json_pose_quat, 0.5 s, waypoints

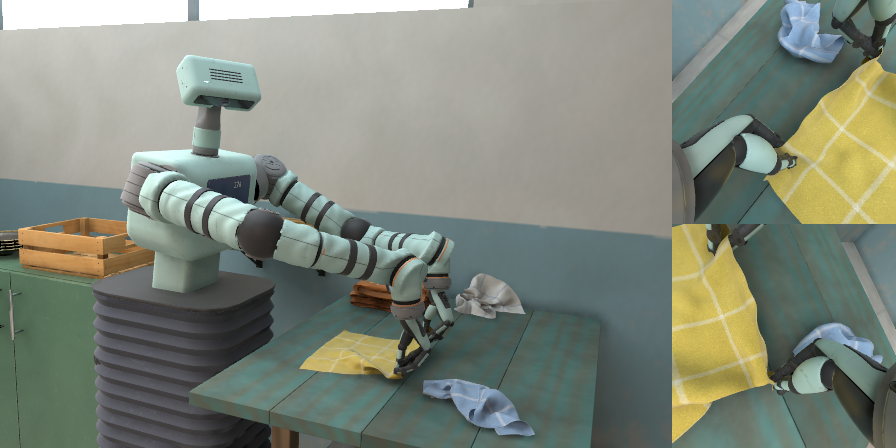R 579 -111 838, -46 -16 -87, 82 29 -49, 0, tips 11 40 104, 19 41 105, 3 37 105. L 582 80 838, -49 -7 -87, -86 21 46, 0, tips 12 -37 104, 18 -42 105, 3 -38 104. Base. Camera 919 -1264 1324, -38 91 -16, 92 39 3
{"right": {"position": [0.579, -0.111, 0.838], "rotation": [0.149, -0.561, -0.788, 0.205], "gripper": 0.000, "thumb": [0.011, 0.040, 0.104], "index": [0.019, 0.041, 0.105], "middle": [0.003, 0.037, 0.105]}, "left": {"position": [0.582, 0.080, 0.838], "rotation": [0.217, 0.614, -0.747, -0.133], "gripper": 0.000, "thumb": [0.012, -0.037, 0.104], "index": [0.018, -0.042, 0.105], "middle": [0.003, -0.038, 0.104]}, "base": [0.000, 0.000, 0.000]}

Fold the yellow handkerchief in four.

{"right": {"position": [0.593, -0.111, 0.823], "rotation": [0.146, -0.562, -0.788, 0.205], "thumb": [0.019, 0.076, 0.079], "index": [0.013, 0.014, 0.088], "middle": [0.005, 0.025, 0.097]}, "left": {"position": [0.595, 0.079, 0.825], "rotation": [0.213, 0.616, -0.745, -0.144], "gripper": 0.001, "thumb": [0.018, -0.074, 0.079], "index": [0.014, -0.014, 0.089], "middle": [0.005, -0.026, 0.096]}}
